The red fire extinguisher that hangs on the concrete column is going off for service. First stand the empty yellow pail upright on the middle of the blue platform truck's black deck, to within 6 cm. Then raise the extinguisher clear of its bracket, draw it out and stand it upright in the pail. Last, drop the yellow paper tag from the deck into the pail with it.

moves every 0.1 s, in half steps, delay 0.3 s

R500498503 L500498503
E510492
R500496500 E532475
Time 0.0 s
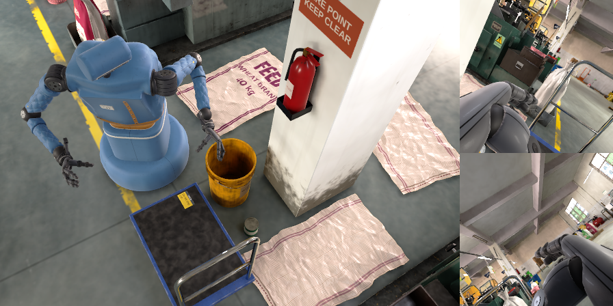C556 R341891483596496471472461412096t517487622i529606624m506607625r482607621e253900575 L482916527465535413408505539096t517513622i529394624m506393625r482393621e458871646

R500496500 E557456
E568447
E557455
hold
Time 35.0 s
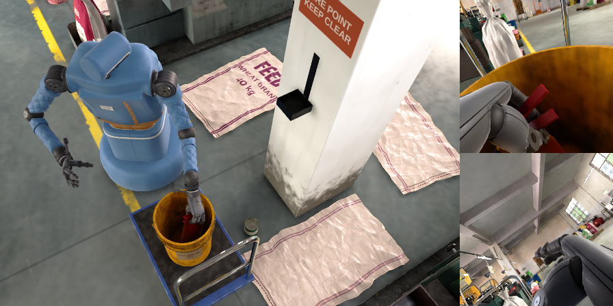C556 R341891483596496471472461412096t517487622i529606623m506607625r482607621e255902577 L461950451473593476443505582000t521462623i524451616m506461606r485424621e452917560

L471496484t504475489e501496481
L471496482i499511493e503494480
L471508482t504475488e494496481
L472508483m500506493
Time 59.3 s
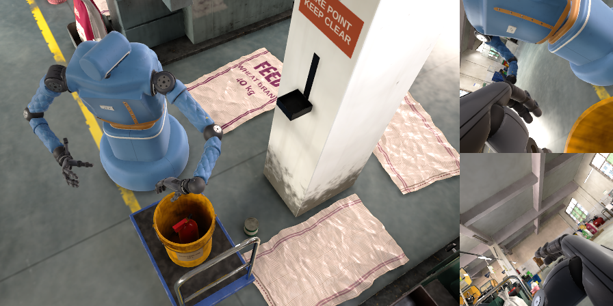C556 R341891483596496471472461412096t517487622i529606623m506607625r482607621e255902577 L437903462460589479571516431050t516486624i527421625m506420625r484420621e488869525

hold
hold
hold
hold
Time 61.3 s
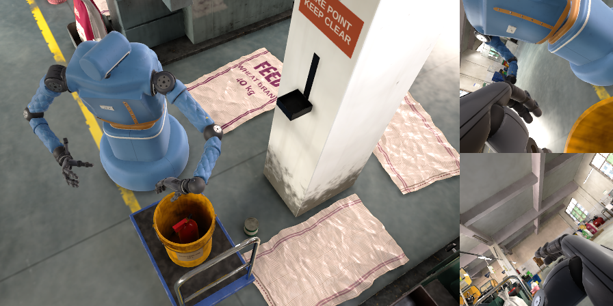C556 R341891483596496471472461412096t517487622i529606623m506607625r482607621e255902577 L437903462460589479571516431050t516486624i527421625m506420625r484420621e488869525

hold
hold
hold
hold
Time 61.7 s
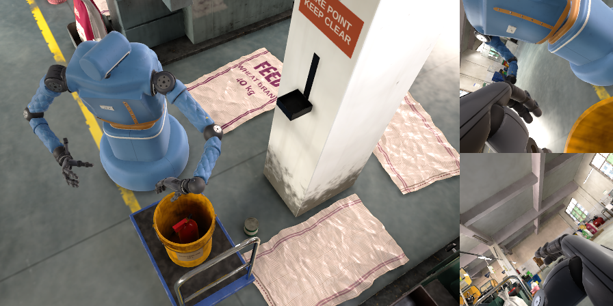C556 R341891483596496471472461412096t517487622i529606623m506607625r482607621e255902577 L437903462460589479571516431050t516486624i527421625m506420625r484420621e488869525

hold
hold
hold
hold
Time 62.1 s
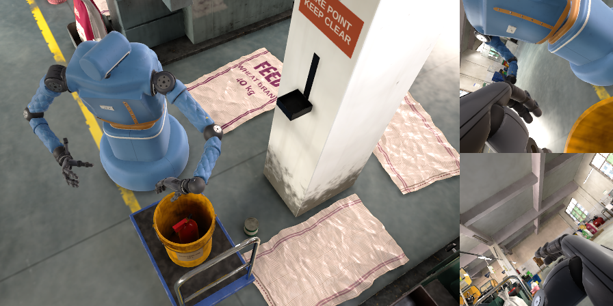C556 R341891483596496471472461412096t517487622i529606623m506607625r482607621e255902577 L437903462460589479571516431050t516486624i527421625m506420625r484420621e488869525

done
